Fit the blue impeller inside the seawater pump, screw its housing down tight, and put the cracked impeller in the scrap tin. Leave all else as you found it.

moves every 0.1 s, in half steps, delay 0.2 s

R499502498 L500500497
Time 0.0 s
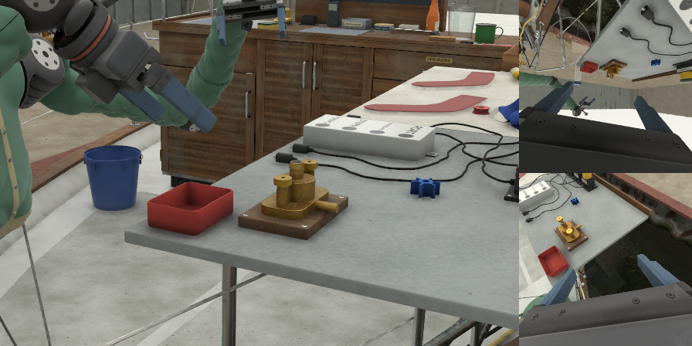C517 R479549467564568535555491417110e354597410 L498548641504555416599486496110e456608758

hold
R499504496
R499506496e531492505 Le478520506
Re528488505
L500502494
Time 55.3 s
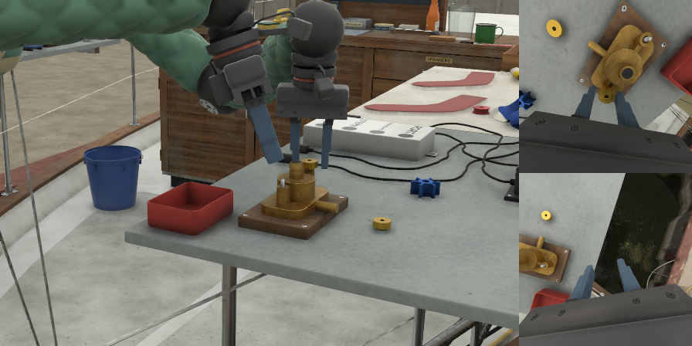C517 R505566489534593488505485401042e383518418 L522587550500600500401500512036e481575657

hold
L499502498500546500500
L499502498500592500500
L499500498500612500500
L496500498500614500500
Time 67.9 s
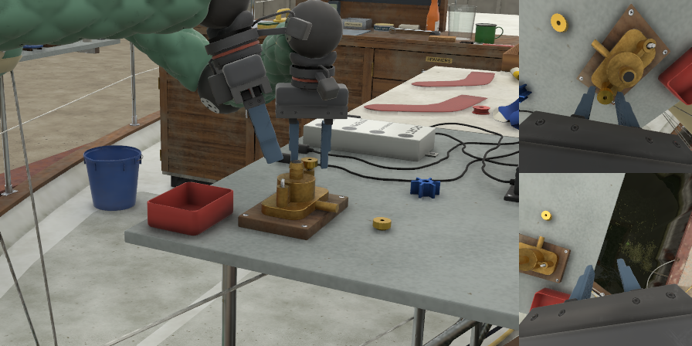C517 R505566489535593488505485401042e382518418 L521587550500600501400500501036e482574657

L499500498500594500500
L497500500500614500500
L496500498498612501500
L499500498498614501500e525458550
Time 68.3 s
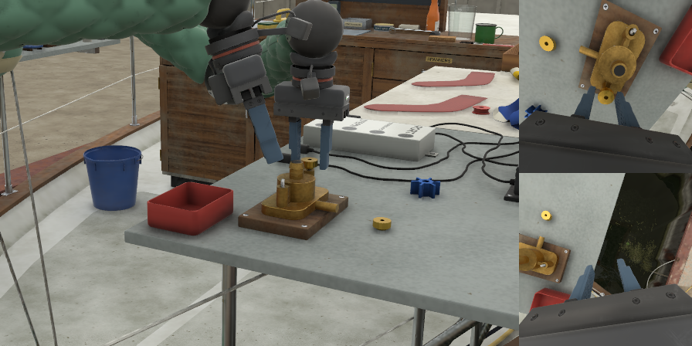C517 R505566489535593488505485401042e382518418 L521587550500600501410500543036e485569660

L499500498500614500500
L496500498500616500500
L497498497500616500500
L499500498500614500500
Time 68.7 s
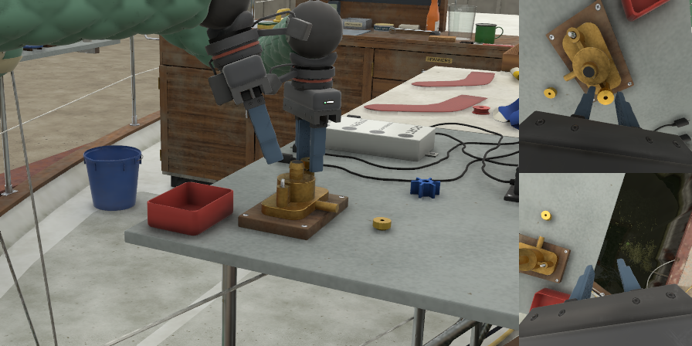C517 R505566489534593488505485401042e382519418 L521587550500600500471500596036e492560664

L499500498500614500500
L497500500500614500500
L499500498500616500500
L497500500500616500500e509468537
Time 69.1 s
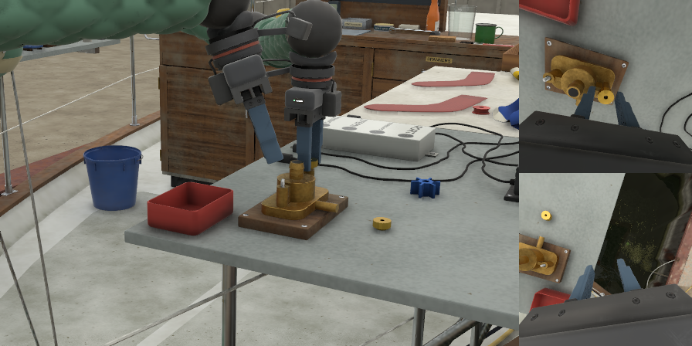C517 R505566489535593488505485401042e382519418 L521587550501600500550500586036e497550667

L497500497500614500500
L497502497500614500500
L499500498500614500500
L497500500501614502500
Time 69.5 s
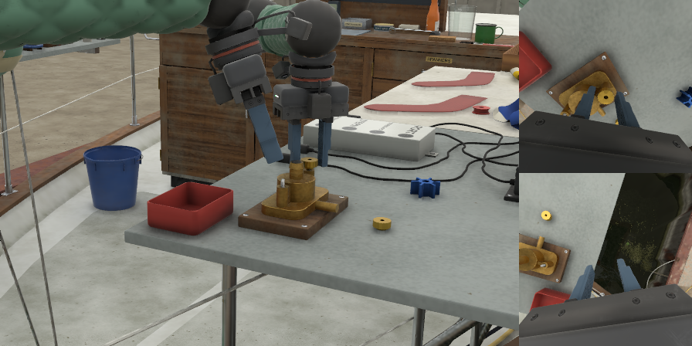C517 R505566489534593488505485401042e382518418 L521587550501600500598499520036e500542669

L499500498501614502500
L499500498500612500500
L499500498500616500500
L497500500500616500500
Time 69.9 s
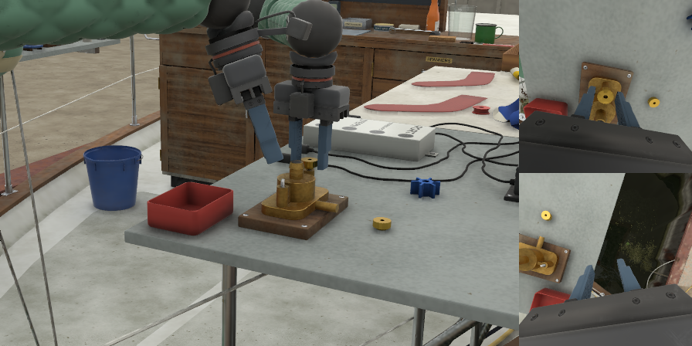C517 R505566489534593488505485401042e382518418 L521587550500600500582500442036e503535669

L496500498500612500500
L499500498500614500500
L497500497500612500500
L499500498500616500500
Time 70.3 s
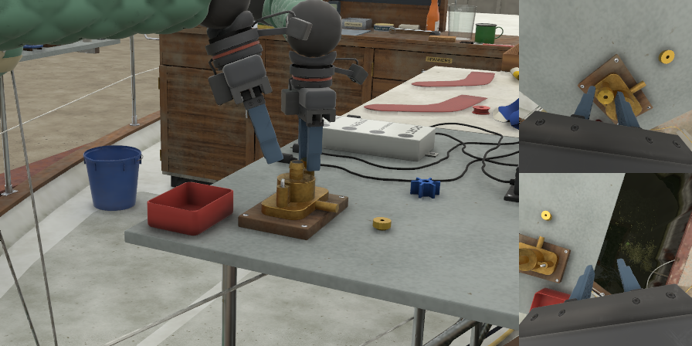C517 R505566489535593488505485401042e382518418 L521586550500600500512500401036e505528670

L499500498500608500500
L497500500500570500500
hold
hold
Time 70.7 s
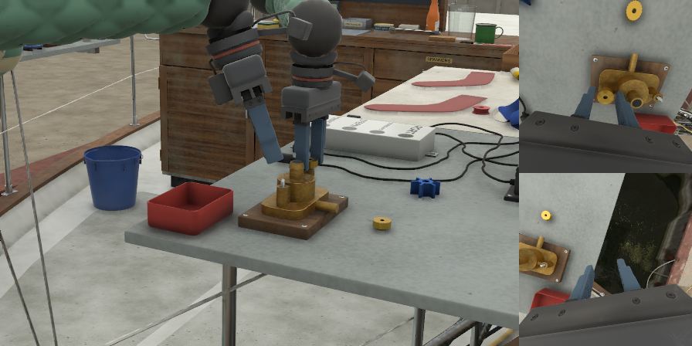C517 R505566489535593488505485401042e382518418 L521586550500600500439500421036e507523670

L497502497500500500464
hold
hold
hold
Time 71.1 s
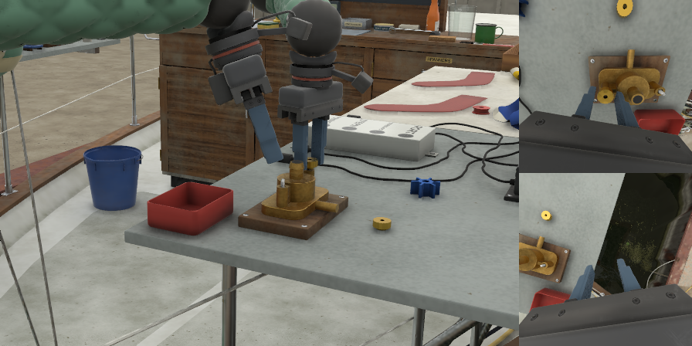C517 R505566489535593488505485401042e382518418 L521587550500600499435500424026e507522670

L497500497500492500500
L497500497500456500500
L497500497500418500500
L499500498500396500500e488530529
L499500498500390500500
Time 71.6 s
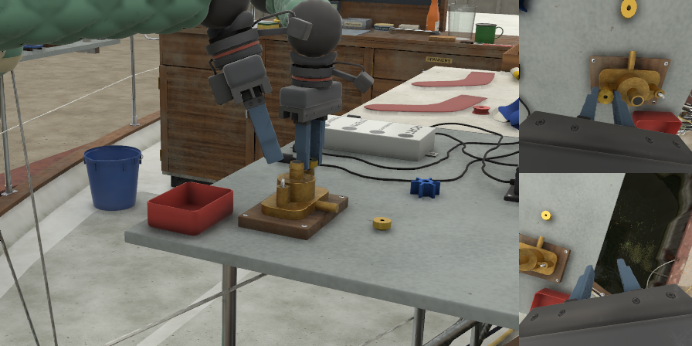C517 R505566489535593488505485401042e382518418 L521587550500600499444500417026e507523670

L499500498500390500500
L497498497500392500500
L497498497500392500500
L497498497500394500500
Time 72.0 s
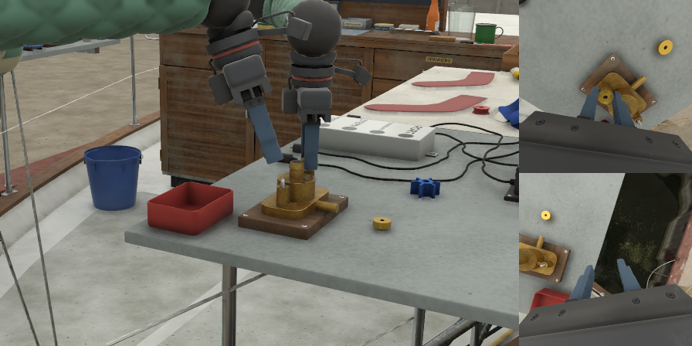C517 R505566489535593488505485401042e382518418 L521586550500600500517500401026e505528670

L499498498498392501500
L499498498498392501500
L499498498500394500500
L499498498500394500500
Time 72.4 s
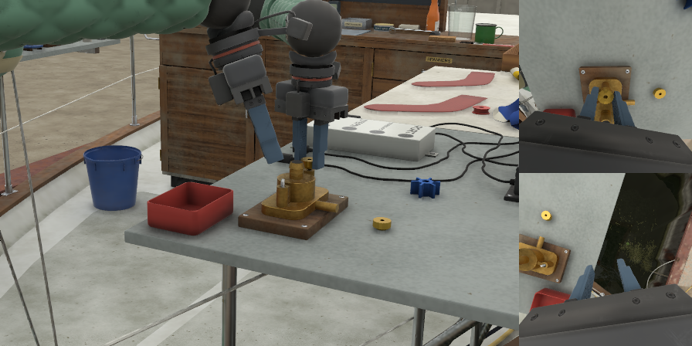C517 R505566489534593488505485401042e382518418 L521586550500600500581500442026e503534670

L497498497500392500500
L497496497500392500500
L497496497500394500500
L497496497500394500500e480540523
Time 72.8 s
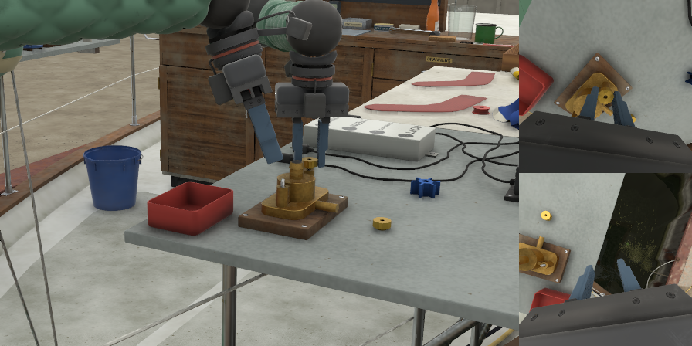C517 R505566489535593488505485401042e382518418 L521586550500600500599500516026e501540669

L497496497500394500500
L497496497498392501500
L497496497498392501500
L497496497500392500500
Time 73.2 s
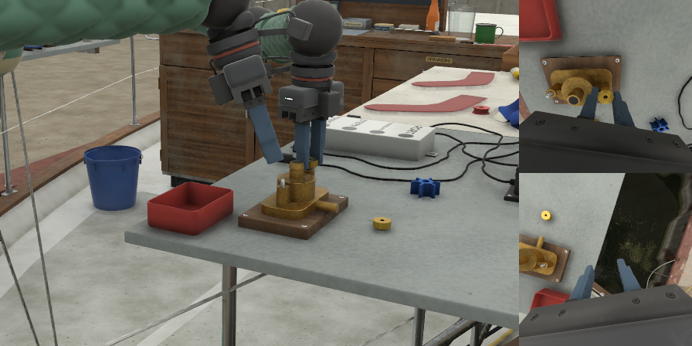C517 R505566489534593488505485401042e382519418 L521586550500600500560500580026e498548668

L497496497500392500500
L497496497500392500500
L497494497500392500500e471546512
L497494497499392498500
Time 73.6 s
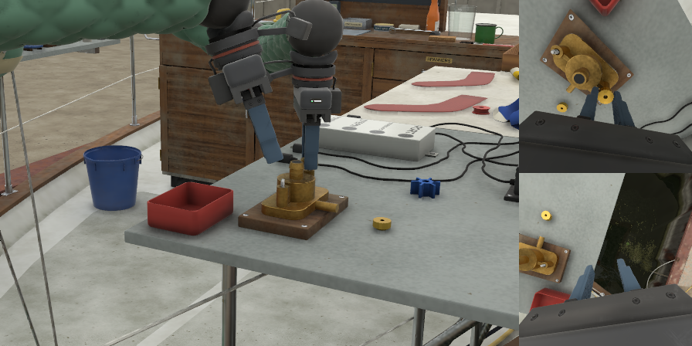C517 R505566489535593488505485401042e382519418 L521586550500600500486500599026e494555666

L497494497499394498500
L496496498498392501500
L499504498500392500500
L499504498501400502500
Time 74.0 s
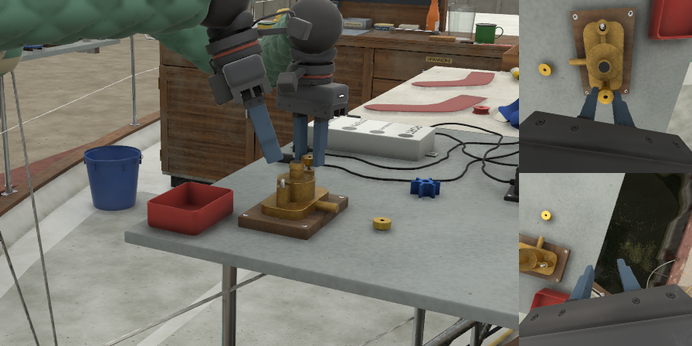C517 R505566489535593488505485401042e382518418 L521585550501600500421501561026e489564662

L499502498500438500500
L496502498500474500500
hold
hold
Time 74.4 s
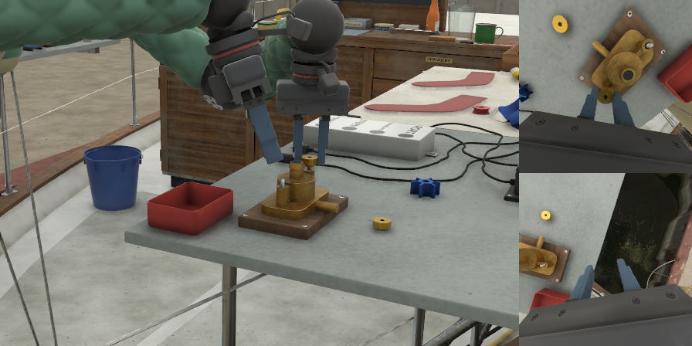C517 R505566489534593488505485401042e382519418 L521585550500600500400500499026e483573658

L499490498
L499480498
L500472500500504500500
L504474505500512500500e520470541
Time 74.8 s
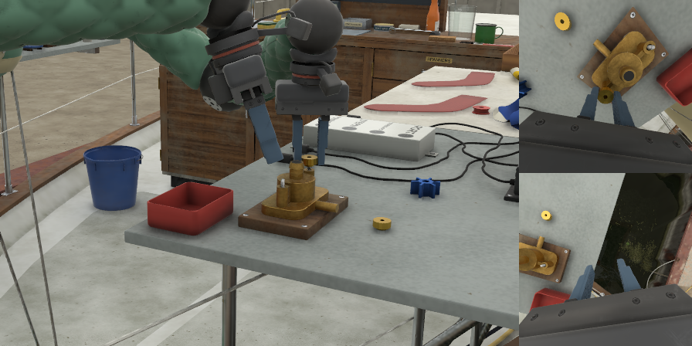C517 R505566489535593488505485401042e382519418 L521585550500600500400500497026e483573658

L522482518500538500500e542434572
L540494534500564500500e561392603
L551504546500580500500e554390610
L554508549500588500500e531420595
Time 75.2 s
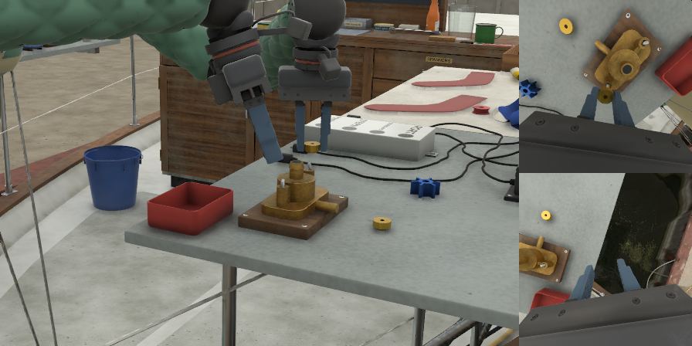C517 R505566489535593488505485401042e382518418 L523580552500600500400500510026e488565661

L547518544498592501500e512454577
L540526537500594500500
L528540526500598500500
L517556517500598500500
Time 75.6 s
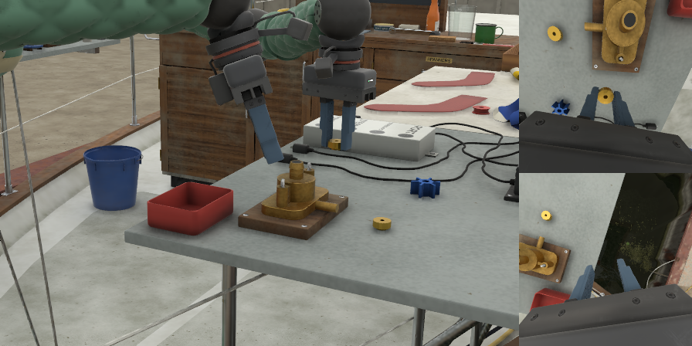C517 R505566489534593488505485401042e382518418 L534582561500600500425500566026e497548675

L507566508500592500500
L503564503499582498500
L500550500499558498500
L499536498500534500500
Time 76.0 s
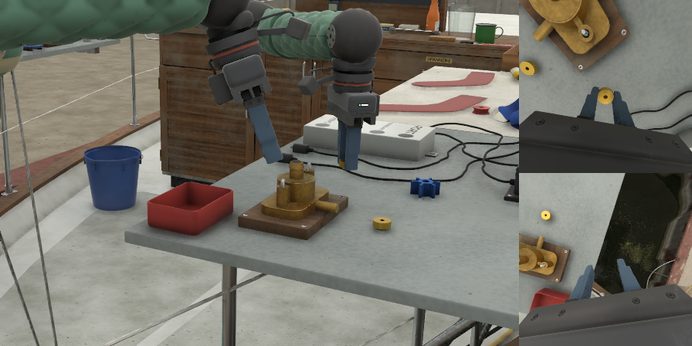C517 R505566489535593488505485401042e382518418 L539593566499600500485500599026e497545680

L497526497500516500500
L497524497
L497516500
hold
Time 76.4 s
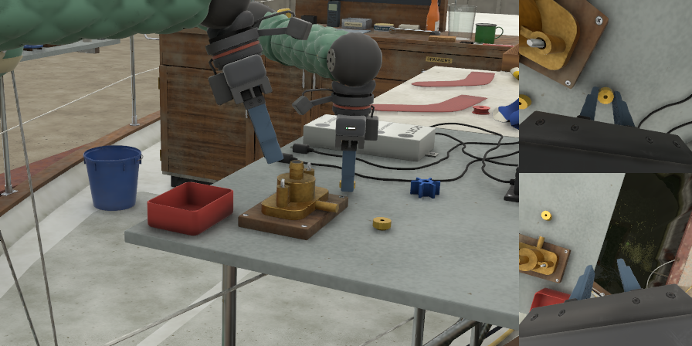C517 R505566489535593488505485401042e382518418 L539601566500600500514500599026e497546680

hold
hold
L499500498502500499516
hold
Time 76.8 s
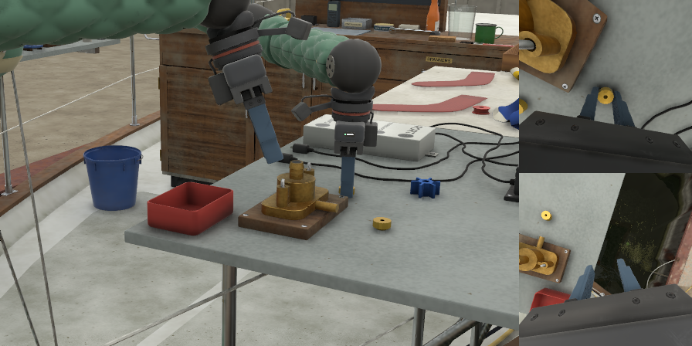C517 R505566489535593488505485401042e382518418 L539603566500600500515500599026e497546680

L497500497500500500500
hold
hold
hold
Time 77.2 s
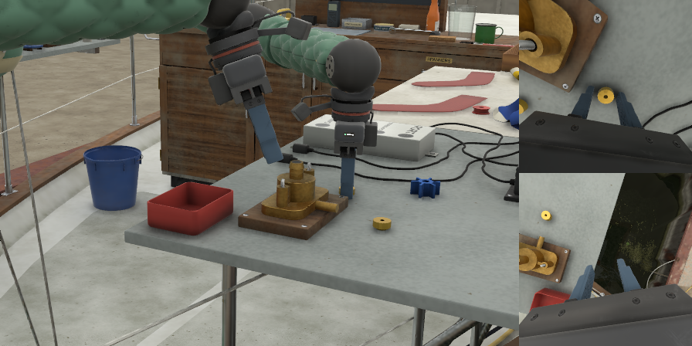C517 R505566489535593488505485401042e382518418 L539603565500600500515500599042e497546680

R504504529503506500500 L497474500
R512508559506510498500 L497442503499504498520
R518514588507514496500 L496416511498524494500
R520516602509518498500 L490408522497548487500
R521516612509520498500e612532569 L485420532497570481500
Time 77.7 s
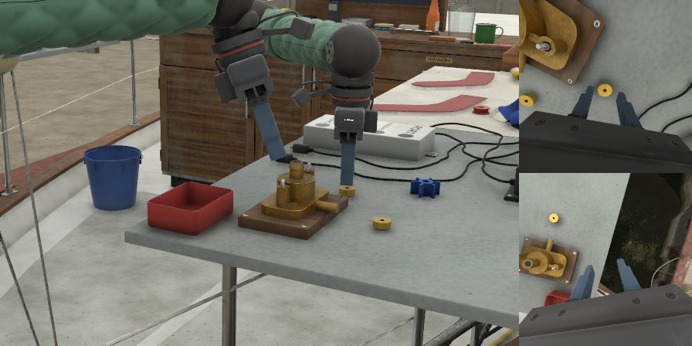C517 R507567497535593489500488401042e387520420 L539595566501600499518501598042e497544681

R521516615510520496500e611530575 L483436539499584477500
R521516612510520496500 L483448541502588475500
R520516605510518496500 L483448541505588472500
R517512589507516496500 L483450541509588471500
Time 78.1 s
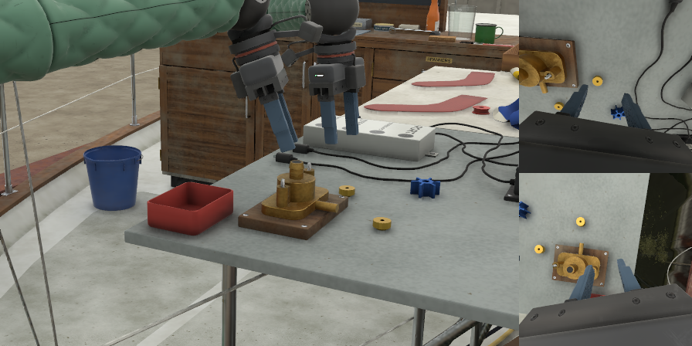C517 R512570521535593490486495401042e402527430 L537579574514599494565496576062e499534692

R511510565506512498500 L483452539510582472500
R506506534 L485460532510570475500
R501502510502502499500 L489472523510550481500
L492484509506528489500
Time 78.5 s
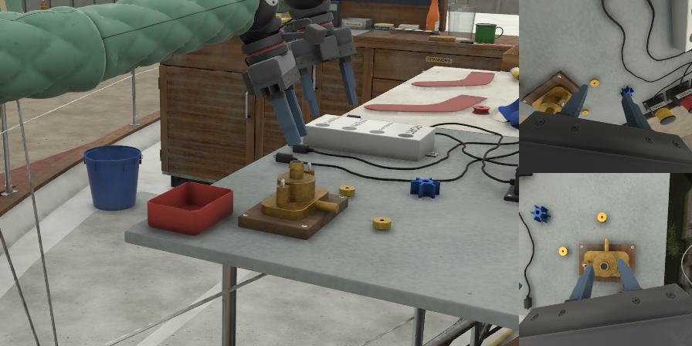C517 R516573538535593491475500403042e414534441 L534569583528595486594476525062e497524707

hold
L499502498
hold
hold
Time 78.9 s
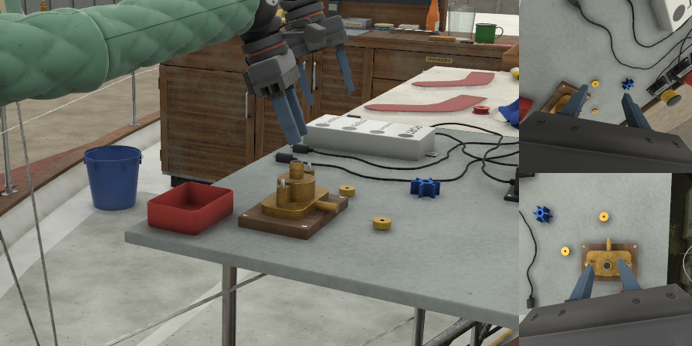C517 R516572539536593491475500403042e415534442 L533566585532593484595468507062e495520712

hold
hold
hold
R497502497
hold
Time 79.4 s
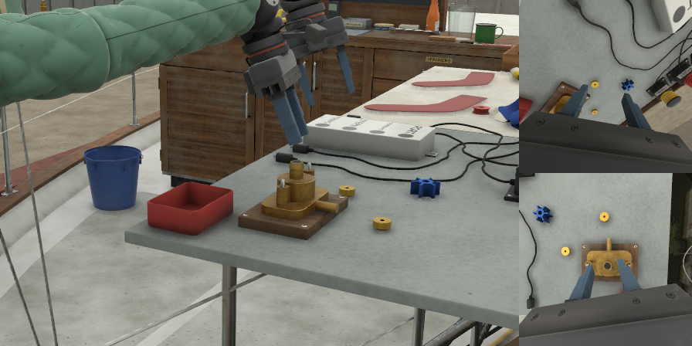C517 R516573539536593491475500403042e416534442 L533566585532593484595469507062e495520712

R497504497
hold
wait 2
R499524498
R499546498
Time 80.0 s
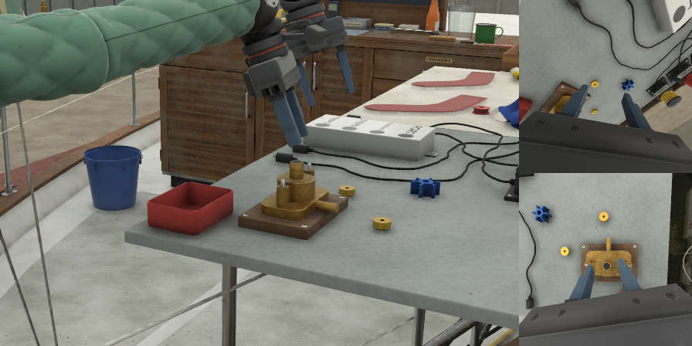C517 R516573538536593491475500403042e415534442 L533566585532593484595469507062e495520712

R499552498
R499544498
R499538498
R499532498
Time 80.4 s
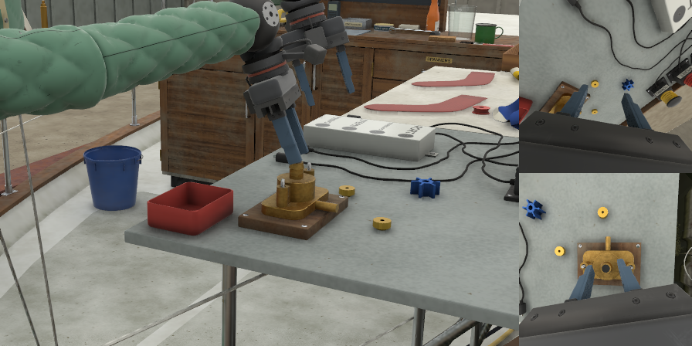C517 R517581538536593491475500403042e414538443 L533566585532593484595469507062e495520712

R497520500
hold
R497502497
R497502497500500500460
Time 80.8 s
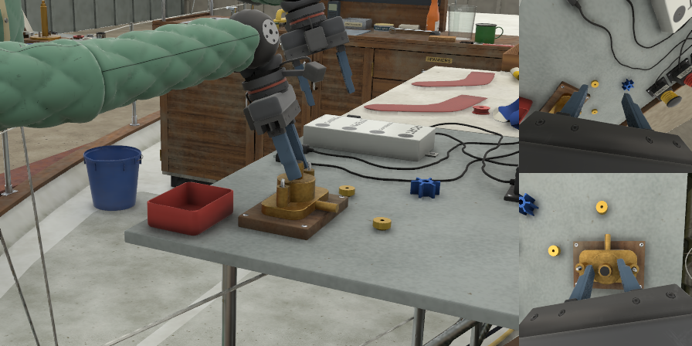C517 R517586539536593491475500403042e414541443 L533566585532593484595469507062e495520712

R497502497500500500460
R499500498500500500460
R499500498500500500466
hold
hold
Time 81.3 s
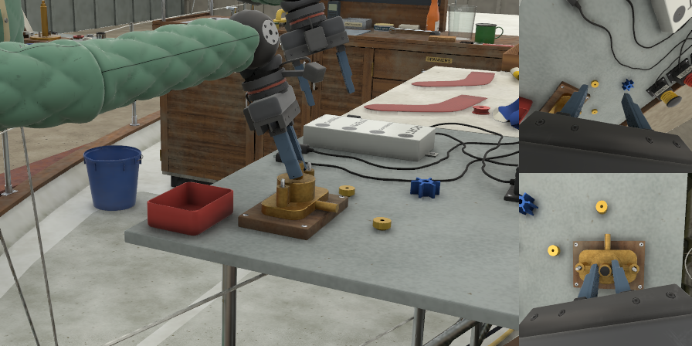C517 R516586539536593491475500403023e413541443 L533566585532593484595469507062e495520712

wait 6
R499498498
hold
hold
R497488500
R497474500e535484522
R499458498e540476521
R496446498e540474521
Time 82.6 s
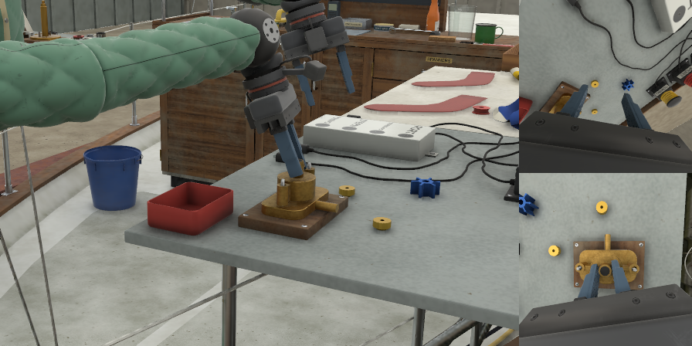C517 R517585539536593491475500403023e414540443 L533566585532593484595469507062e495520712

R496434498e543470521
R502434493 L495500494
R526446463 L488508471497502505500
R551466434 L478516442492502509500e499512496
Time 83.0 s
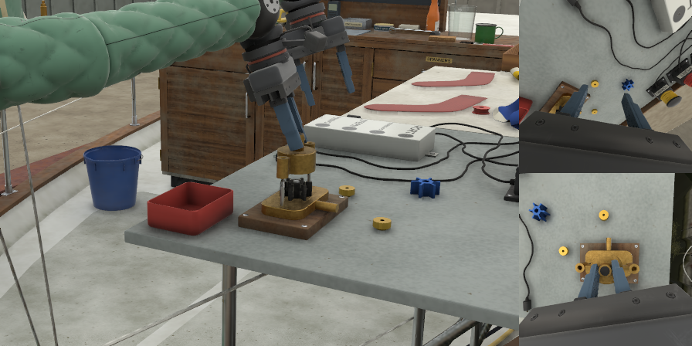C517 R516573539536593491475500403023e415535442 L533566585532593484595469507062e495520712

R566484415 L467524414489502515500
R572494410 L461526398487504519500
R572500410 L457528391486504520500
R572506410 L457528391485504519500
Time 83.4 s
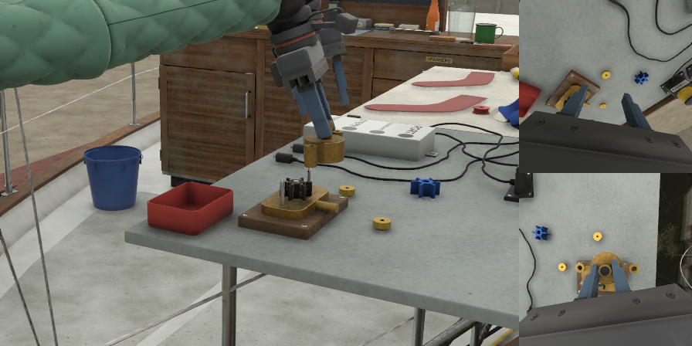C517 R528567525535593491475500403023e415530440 L528569572524595478597477507062e498523705

R571518414 L457528394485504519500
R566534421 L461526398485504519500
R549560438 L467522414488504516500
R531576459 L474514437492502512500e495518488
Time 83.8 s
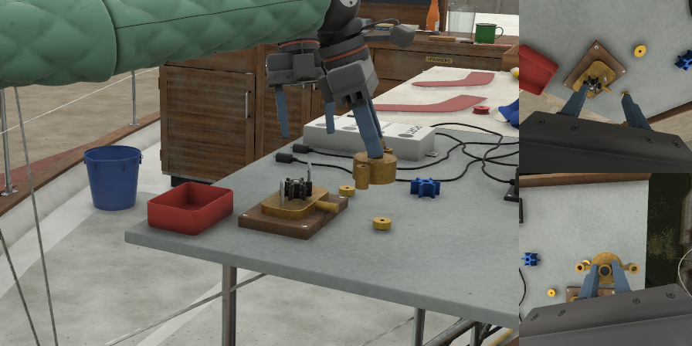C517 R544570506535593491475500403023e416528439 L520575549509594468600492506062e501532688

R517574477 L482508465
R508552488
R499530496
L497500500
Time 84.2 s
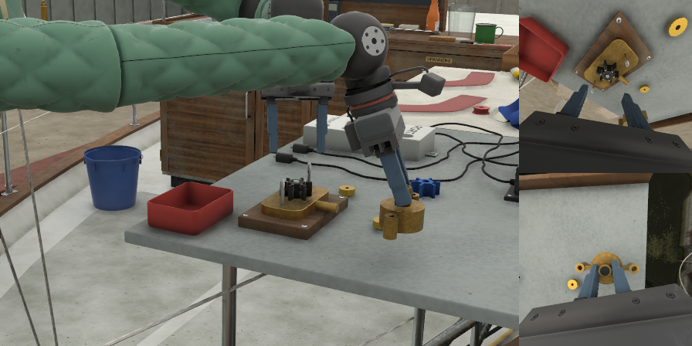C517 R551584498536593491475500403023e417532442 L516578538502593463600500505062e501536678

hold
hold
R499498498
hold
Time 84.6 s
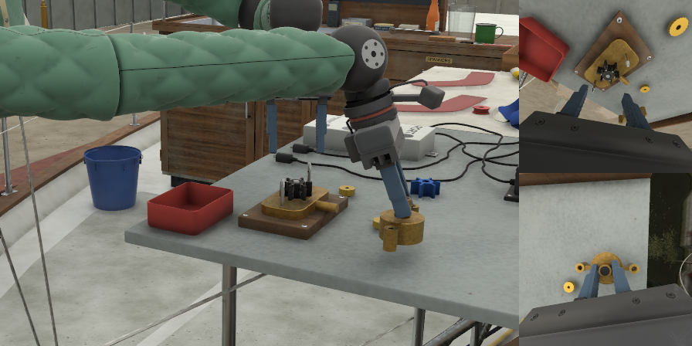C517 R550587498536593491475500403023e416534442 L515578538502593463600500505062e501537678

hold
hold
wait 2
L497522497
L497542497
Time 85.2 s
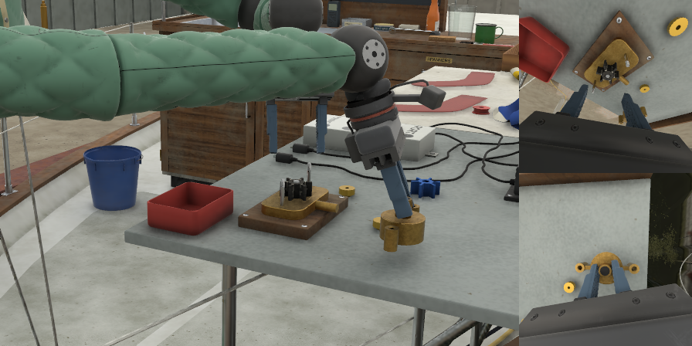C517 R551587498536593491475500403023e416534443 L516578538502593463600500505062e501537678

L499550498
L500546500
L499540498
L496534498
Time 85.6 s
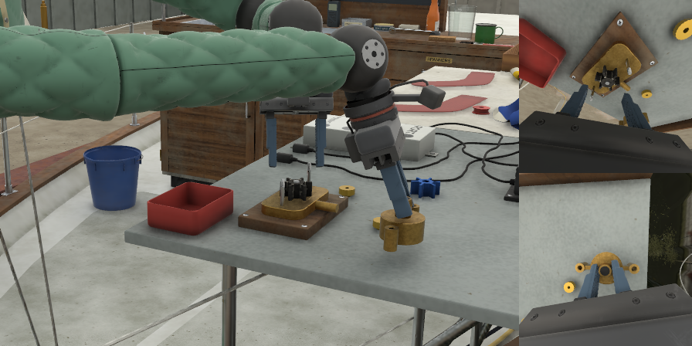C517 R551587498536593491475500403023e416534443 L516584538502593463600500505062e500540678

L497530497
L499528498
L499516498
L497506500
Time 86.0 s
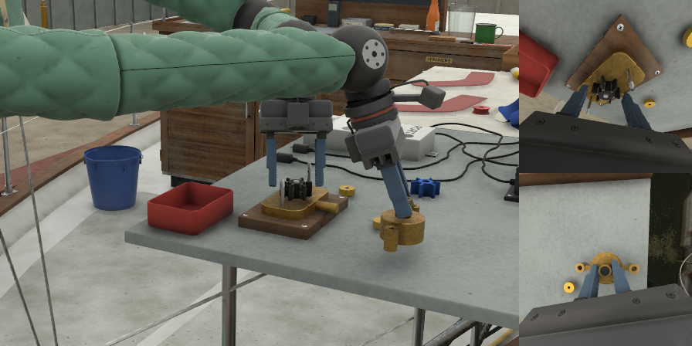C517 R551587498536593491475500403023e416534443 L516592538502593463600500505062e498543678

hold
L496502498500500500460
L497502497498500501460
L499502498500500500460
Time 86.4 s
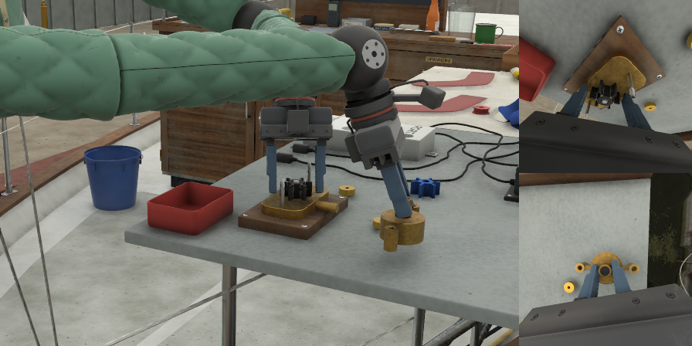C517 R551587498536593491475500403023e416534443 L516594538502593463600500505062e498544678

L499500498500500500460
L497500500500500500490
L497500500500500500490
L497500500500500500490
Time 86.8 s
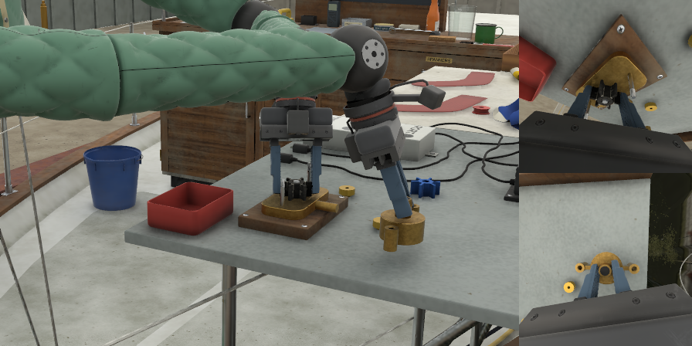C517 R551587498536593491475500403023e416534443 L516594538501593463600500505049e498544678

hold
hold
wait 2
L499492498
L499482498
